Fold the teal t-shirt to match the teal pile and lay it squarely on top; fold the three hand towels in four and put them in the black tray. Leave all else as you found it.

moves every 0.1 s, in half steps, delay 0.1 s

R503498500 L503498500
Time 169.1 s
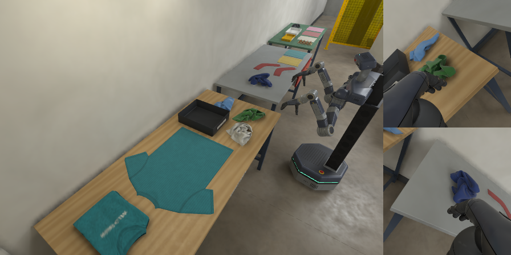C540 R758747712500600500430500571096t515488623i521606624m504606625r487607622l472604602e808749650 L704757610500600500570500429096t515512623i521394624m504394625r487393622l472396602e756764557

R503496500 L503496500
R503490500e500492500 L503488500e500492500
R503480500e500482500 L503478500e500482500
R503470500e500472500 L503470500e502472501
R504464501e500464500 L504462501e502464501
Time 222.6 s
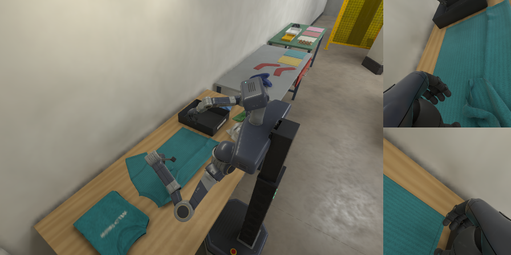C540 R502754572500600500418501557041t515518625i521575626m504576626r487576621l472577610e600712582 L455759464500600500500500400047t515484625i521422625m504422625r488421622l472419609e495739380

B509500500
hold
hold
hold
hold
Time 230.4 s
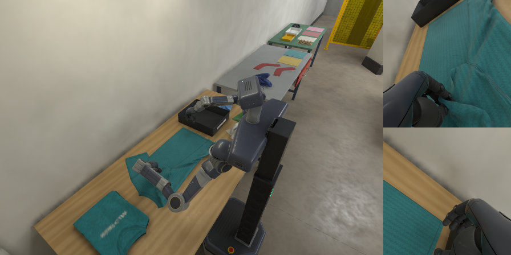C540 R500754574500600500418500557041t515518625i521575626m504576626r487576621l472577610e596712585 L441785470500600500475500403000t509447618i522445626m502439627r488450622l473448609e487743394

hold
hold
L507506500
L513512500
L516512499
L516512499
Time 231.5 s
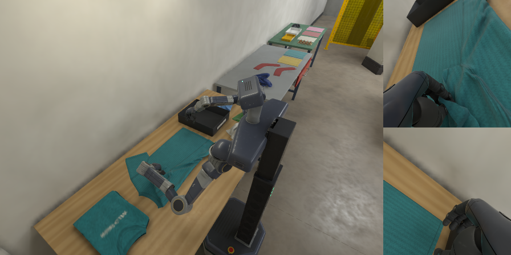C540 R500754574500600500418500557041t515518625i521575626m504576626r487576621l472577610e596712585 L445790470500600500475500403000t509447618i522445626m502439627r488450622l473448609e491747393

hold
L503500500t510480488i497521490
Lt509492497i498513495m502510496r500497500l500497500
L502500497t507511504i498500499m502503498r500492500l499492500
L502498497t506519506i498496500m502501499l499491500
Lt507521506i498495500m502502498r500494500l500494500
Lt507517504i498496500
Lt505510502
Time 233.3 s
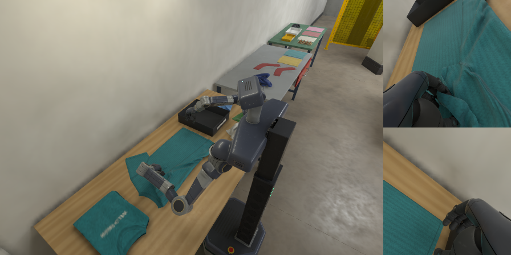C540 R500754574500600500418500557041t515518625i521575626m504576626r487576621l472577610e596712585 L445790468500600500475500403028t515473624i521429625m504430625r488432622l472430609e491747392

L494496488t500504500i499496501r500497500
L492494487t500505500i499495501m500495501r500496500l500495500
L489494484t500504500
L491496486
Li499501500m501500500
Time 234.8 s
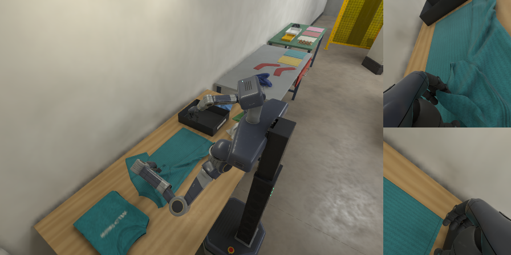C540 R506749570500600500418500557041t515518625i521575626m504576626r487576621l472577610e600710586 L439774461500600500484500401045t515482624i521422625m504422625r488422622l472420609e489740387

R553480470500492500500 L503426460500470500500m501500500e513482467
R558482466500492500500 L510428450500472500500e518482463
R562484464500490500500 L517430440500472500500i500500501e526482459
R566486462500490500500 L522434434500470500500e533482457
R567488461498492499500 L528438431500470500500
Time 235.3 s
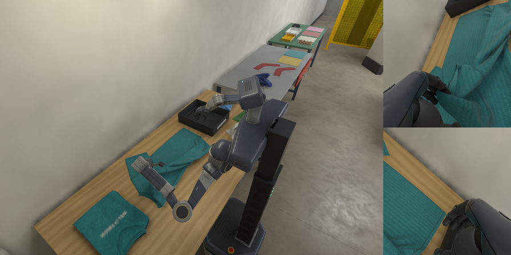C540 R520744561499600500413499550041t515518625i521575626m504576626r487576621l472577610e612709584 L440754448500600500511500401047t515484625i521422625m504421626r488422622l472420609e493735377

R569490459498492499500 L533444427500472500500
R567492461498492499500e553498483 L536452427500476497500m500502499
R563494463501494498500 L535458431500478497500i499500499
R559496465501494498500 L532466434500480500500
R545500474 L526476449500484500500
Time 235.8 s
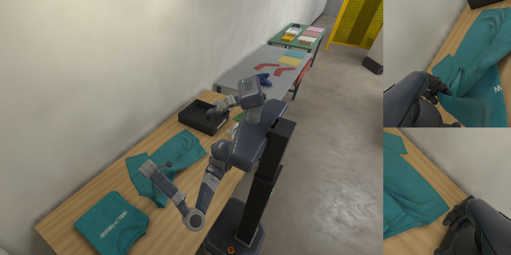C540 R538741550499600501410499543041t515518625i521575626m504576626r487576621l472577610e627709580 L449740429500600500536500407047t515484625i521423626m504422625r488422622l472420609e506732366

R522500487 L513488477
hold
L499500502
hold
Li500499500
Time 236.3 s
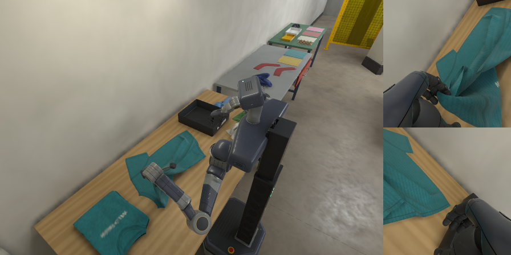C540 R544742547500600500409500542041t515518625i521575626m504576626r487576621l472577610e632710578 L452737422500600500543500410047t515484625i521423625m504422625r488422622l472420609e510732364

hold
hold
hold
hold
hold
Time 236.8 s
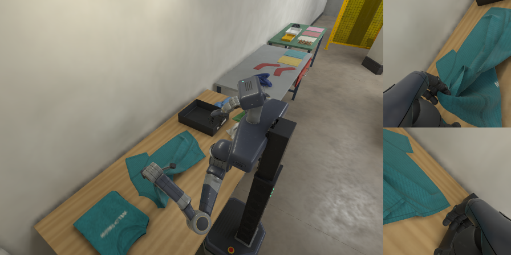C540 R544741547500600500409500542041t515518625i521575626m504576626r487576621l472577610e632710578 L452736422500600500543500410047t515484625i521422625m504422625r488422622l472420609e510732364

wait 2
Li500499501
hold
Lm501502500
Li499500500
hold
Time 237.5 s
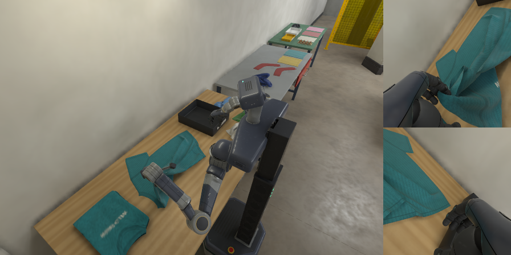C540 R544741547500600500409500542041t515518625i521575626m504576626r487576621l472577610e632710578 L452737422500600500543500410047t515484625i521422626m504422625r488422622l472420609e510732364

Li499500499
Lm500501500
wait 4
Ri500501500 Li500501500
Rt500495501i499507501m500494497r500497499 Lm501500500
Rt500485501i497517501m501481484r501484492l502492499
Rt500476499i495525499m502471466r502468474l505470486
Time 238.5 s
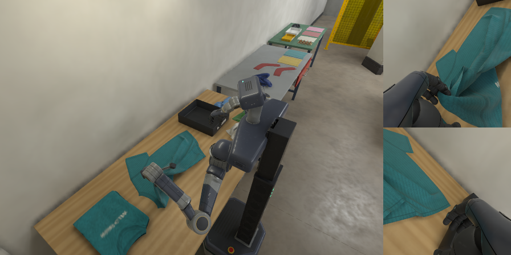C540 R544741547500600500409500542045t515515625i520580627m504571623r487573620l472577610e632710578 L452737422500600500543500410046t515484625i521423625m504423625r488422622l472420609e510732364

Rt500476497i495522497m502477460r502470456l506464468 Lm500499500
Rm501489472r502484457l505475456
Rr501496478l501493470
Rm500499494l500500486
Rm500500495r500500498l501500497
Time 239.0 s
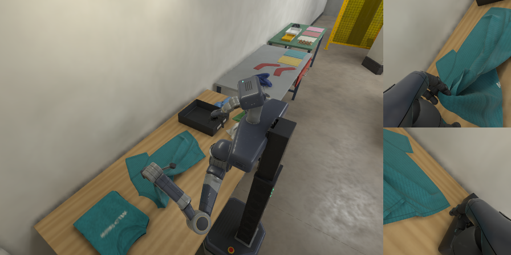C540 R544741547500600500409500542070t515489623i515605624m506543579r490539570l479539564e632710578 L452736422500600500543500410047t515484625i521422625m504422625r488422622l472420609e510732364

Rr500501496l500500496 Lm499500500
R499502494t500504501i500499500
R487512478i500497501l500500498
R473522459t500509501i500496501 Li500500501
R464532448500498500500i500496500
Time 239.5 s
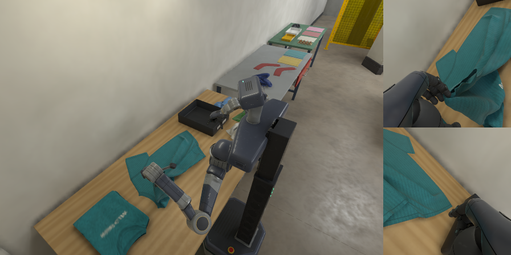C540 R543743545500600500409500542066t515491624i515601625m506543574r490540566l478539560e628710580 L452736422500600500543500410046t515484625i521423625m503422625r488422622l472420609e510732364

R463540442t500507501i500493500e392502526 Lm501500500
R465548441499500502500t500506500i500494499e386508514 Li500500499
R465552443t500510500i500495498e389526501
R469558449t500510500i500492499e404534495
R472562454t500506500i500496500l500501500
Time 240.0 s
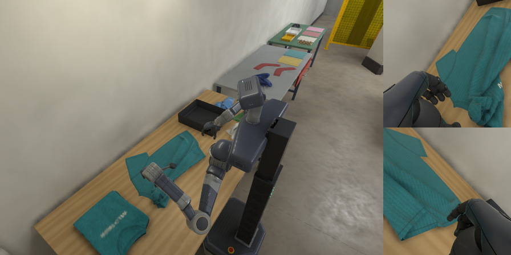C540 R532755529500600500409500541048t515504624i515590626m506543574r490540566l479539560e598713585 L452737422500600500543500410047t515484625i521423625m504422625r488422622l472420609e510732364

R477564460t501519498i501481499m501500498r500500498l500501498
R481564466t500506500i500493500m500501500r499500500l500501500
R483562472t500503500i500495500r500500501
R488552479t500498500i500498500m500500501r500500501l500500501e477524487
R497528490t501509499i501489498m500500498r500500498l501500499
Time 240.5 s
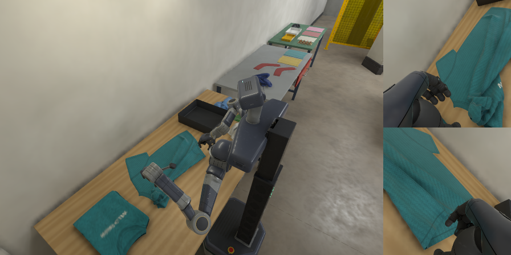C540 R524774518500600500409500541028t515517624i515576625m506544574r490540566l478540560e581724580 L452736422500600500543500410047t515484625i521422625m504422625r488422622l472420609e510732364

Rt500502500i500497500m501500500r500500499l500499500
Rt501511499i501491499m500500498r500500498l500500498
Rt499497501i499506501m500500501r500500501l500500501
hold
hold
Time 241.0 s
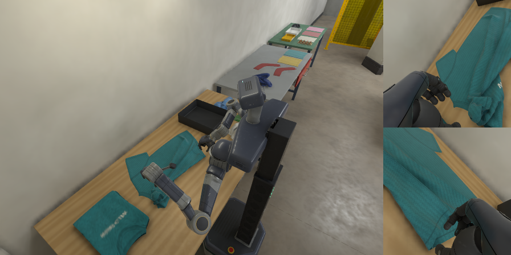C540 R524776518500600500409500541019t515523624i516571625m506543573r490540565l478539559e580725579 L452737422500600500543500410047t515484625i521422625m504422625r488422622l472420609e510732364

Rt500497500
hold
R501502498500502500500
R498512496502512501500
R495522496502522504500
R496528495504526505500
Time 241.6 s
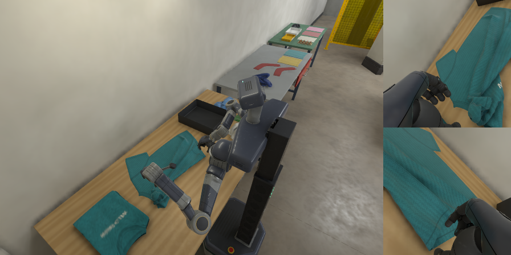C540 R524777518500600500410500543026t515518624i515575625m506544574r490540566l478539560e578727578 L452736422500600500543500410047t515484625i521422625m504422625r488422622l472420609e510732364

R496530495504526505500
R498530496504526505500
R500530497504526505500
R500530497504524505500e482530471
R501530498505520504500e485524476
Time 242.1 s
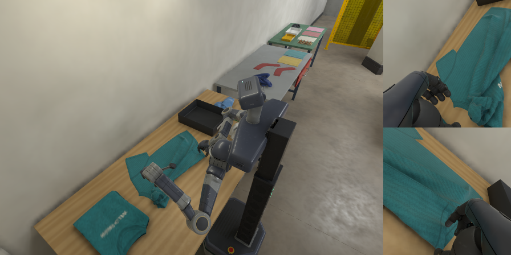C540 R522786516496600504425494566026t515518624i515575625m506544574r490540566l478539560e572738570 L452737422500600500543500410047t515484625i521422625m504422625r488422622l472420609e510732364

R503532500503512502500e495516486
R503530500
R502518501
hold
hold
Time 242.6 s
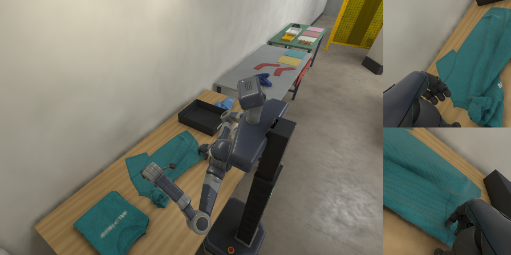C540 R522793516494600507432491573026t515518624i515575625m506544574r490540566l478539560e571742566 L452736422500600500543500410047t515484625i521422625m504422625r488422622l472420609e510732364

hold
Rt500503500i500497500 Lt500497500m500501500r500503500l500502500
R503504500t501510499i501491499m500500498r500500498l501500498 Lt501490499i500504500m500503500
Rt502518497i502483497m500500497r500500497l501500497 Lt500496499i500501500m500501500r500502500
Rt502521496i502482496m500500497r500500497 Lt500490498i500506499m500504499
Rt500493501i499507501m500500502r500500502l500500502 Lt499504500i500500501m500501500
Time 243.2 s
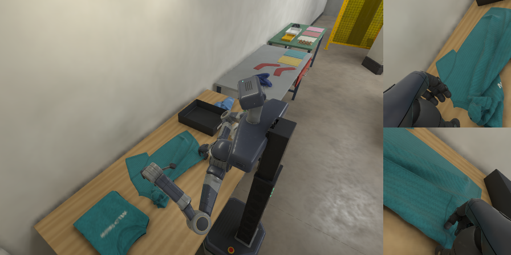C540 R522793516494600506432492573013t516527623i516566624m506544572r490540564l479539558e571742566 L452737422500600500543500410038t516478624i521425625m504424625r488424622l472422609e510732364

Rt499486503i498516503m500500502r500500502l500500502 Li500499501
Rt499489502i498515503m500500502r500500502 Lt500503501i500502500m500502500r500503500l500504500
Rt499493501i499508501m500500501 Lt501495500m500501500
Ri499503500 Lt500498500m500502500r500503500
Rt499494501i499501500m500500501 Lt500494499i500504500m500502500
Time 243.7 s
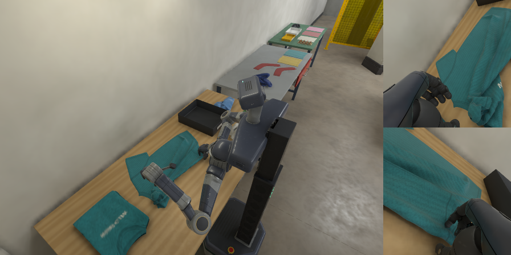C540 R522793516494600506432491573018t516526624i515575626m506543573r490540566l479539559e571742566 L452736422500600500543500410036t515478624i521428625m504427625r488427622l472425609e510732364

Rt499498501i500496500 Lt500499500i500502500m500503500r500504500l500503500
R506502499t499500501i500493500 Lt500496500m500501500
Rt500501500i501494499 Lt501485497i500507499m500504499
Rt500511498i502486497m500500498r500501498l500500499 Lt500498500i500501500m500501500
Rt501516496i503483495m500500497r500500497l500500497 Lt501492498i500506499m500504499r500504500l501504500
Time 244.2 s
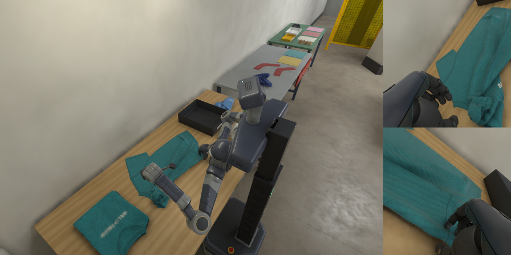C540 R522793516494600506432491573015t516527624i515571626m506543574r490540566l479539559e571742566 L452737422500600500543500410024t515470623i521432625m504430625r488431622l472428609e510732364

R503502500t502522493i503479493m500500497r500500497l501500497 Lt499505502i500501501m500504501
Rt501515495i502486495m500500497r500500497 Lt500505502i500499501m500501501l500503500
R503500500t500508498i500493499m500500497r500500497l501501498 Lt500494499i500503500m500501500
Rm500500497r500500497l500500498 Lt500499500i500503500m500503500r500503500l500503500
Rm500500497r500500497l500500498 Lt500496499i500503499m500502499r500503500l500504500
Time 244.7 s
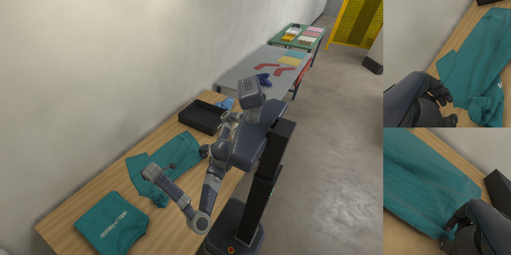C540 R522794516494600507432491573000t516540622i517556622m507543569r490540561l479540556e571742566 L452737422500600500543500410019t515469624i521435625m504434625r488435622l472432609e510732364

R504500501t500505499i500496499m500500497r500501497l500500498 Lt501488496i500507498m500505499
Rt500503500i500499500m500500497l500501498 Lt500501500i500501500m499500500
Rt500500501i500500501 Lt501494498i500504499m500502499
Rt500499500i500501501m500501499r499502499l500501499 Lt499508503i500497501m500501501
Rt500499500i500501501m500501500r499501500l500501500 Lt500499500i500501500m500501500r500504500l500503500
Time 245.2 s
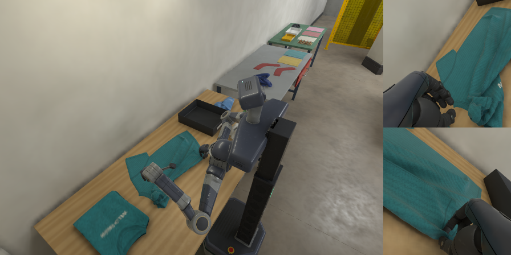C540 R522793516494600507432491572000t516538623i516556624m507543565r490541557l478541552e571742566 L452737422500600500543500410006t516460622i521442624m504438624r488438622l472436609e510732364

Rt500499500i500502501m500500502r500500502l501500502 Lt499504502i500499501m500501501
R503502500t499497501i499504501m500498504r500499504l500499503 Lt500497500i500501500m500501500
Rt500495501i499505501m499500506r500499507l501498506 Lt502484494i500507497m500505498
Rt500496501m500500504r500499506 Lt500499500i500501500m500501500
Rt500496501i499505502r500500504l500499504 Lt501492497i500504499m500503499
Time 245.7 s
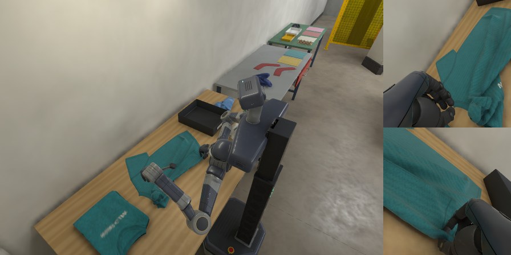C540 R523793515494600507432491572001t515535624i516559624m506543570r490540563l479539557e571742566 L452737422500600500543500410000t516455621i521444623m504441624r488442622l472439609e510732364

Rt500496501m500500502r500500502 Lt499509503i500498502m500501501
Ri499504501 Lt500502501i500498500m500500501
Rt500503500i500498500m500500503 Lt501493498i500504499m500502500r500504500l500504500
R503502500t500504500i501495500 Lt500499501i500503500m500504500r500505500l500506500
Rt500505500 Li500501501m500504500r500505500l500506500
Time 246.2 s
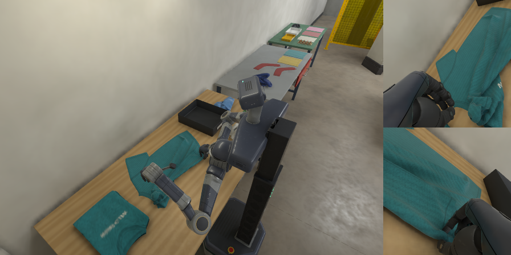C540 R523793515494600507432491573002t515534624i516560626m507543573r490540566l478539560e571742566 L452737422500600500543500410000t516456622i521444624m504443625r488444622l472441609e510732364

Rt500504500i501494500 Lt499502502i500503501m500504501r500504500l501504500
R504504498t500504500i501493500 Lt499498501i500504500m500504500
Rt500505500 Lt500498500i500504500m500501500
Rt500505500i500498499 Lt502485494i499508497m500504498
Rt500507500 Lt504471486i498516493m501508496
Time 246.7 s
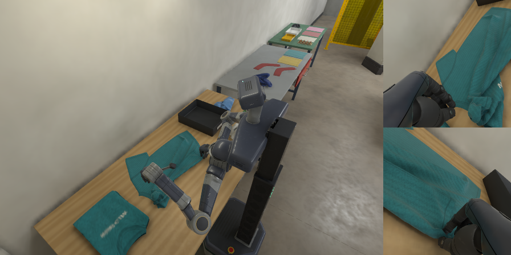C540 R523793516494600507432491573000t515539625i516556627m507543574r490540566l478539560e571742566 L452737422500600500543500410000t515458625i521447626m504448625r488449622l473447609e510732364

Rt500507499 Lt504468483i498518491m501509495
Rt500506499i501495499 Lt504478489i501514494m500506497
Rt501516493i503480493m500500499r500500499l501500499 Lt502488494i501509496m499503498
Rt504530484i507466483m500500497r500500497l501500497 Lt500498498i498503499m499501500
Rt506540475i510457474 Lt500503500i499501500m500499501
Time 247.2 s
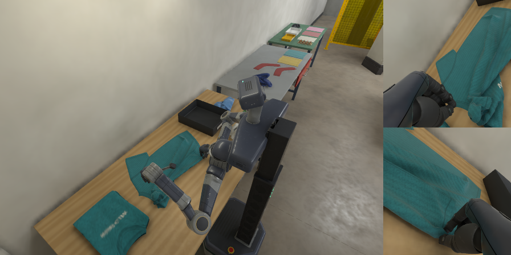C540 R523793515494600507432491573000t515542625i516557627m507543573r490540565l479539559e571742566 L452737422500600500543500410000t515453623i522447626m504450624r488449622l473447609e510732364

Rm500500497r500500497l501500497
R504504501498498499500m500500497r500500497l501501497
R514502508m500500497 Lm500500499
R523498520498496499500m500500497r500500497l500500498
R527496528498494499500m500500497l500500498 L504498501t500498500m500501500
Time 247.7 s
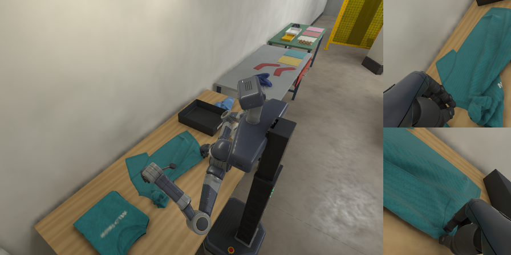C540 R524793516494600506431491572000t515542625i516556626m507543568r490540561l479540555e572742567 L452737422500600500543500410000t515457623i522447626m504449625r488449622l473447609e510732364

R530494530497494498500m500500497r500501497l500500498 Li499502499
R533492533497494498500m500500497l500501498
R536492535498494499500m500501498r500501498e539456537
R537494538500492497500m500501498r500501499l500501499
R537496538500492497500l500501499 Lt501498499
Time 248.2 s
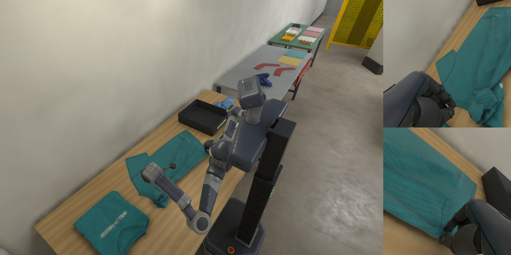C540 R533791525495600504426494567000t515542625i516556626m507544564r490541557l479540552e582733576 L452737422500600500543500410000t514457623i521447626m504449625r488449622l473447609e510732364

R537498538498494499500m500501499r499501499
R537498541498494499500r499501499
R537498541500492500500r500501499e553436523
R535500539500492500500e551434519
R534502538500494500500e552442511
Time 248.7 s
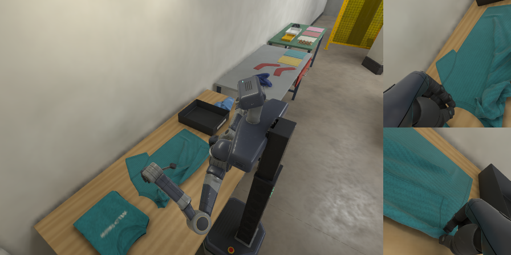C540 R542791536496600503422495562000t515542625i516556626m507545563r490543556l478541551e597718584 L452736422500600500543500410000t515457623i521447626m504449625r488449622l473447609e510732364

R532502537500494500500e561450506
R532500534500494500500e590474493
R530502533500496500500e613496480
R528502529500496500500e603500473 Lt501497499
R522502524500496500500e579496475 Lt501497500i499503499
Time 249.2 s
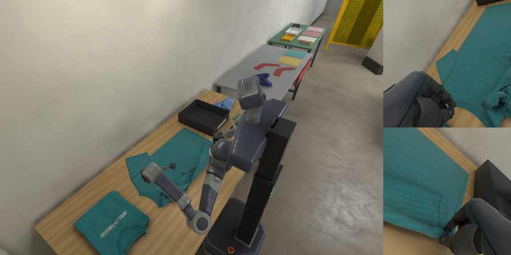C540 R551792546496600503419495558000t515542625i516556626m507545563r490543556l478541551e619708583 L452736422500600500543500410000t515457623i521447626m504449625r488449622l473447609e510732364

R512502514e544496485
hold
R502500501 Li500503499
hold
hold
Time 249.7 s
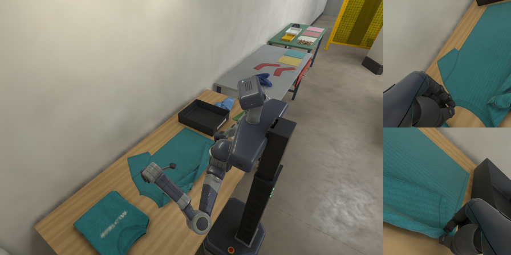C540 R553792548496600503418495557000t515542625i516556626m507545563r490543556l478541551e630708579 L452737422500600500543500410000t515456624i521447626m504449625r488449622l473447609e510732364

hold
Rt505540476i509459475
Rt504532483i507466482m500500502r500500502l500500501
R500500500t501513494i503483493m500499503r500499504l501499503
Rt500498499i500498499m499499509r500498508l501498507
R502500501t500495499i500501499m500499505r500499505l500499504
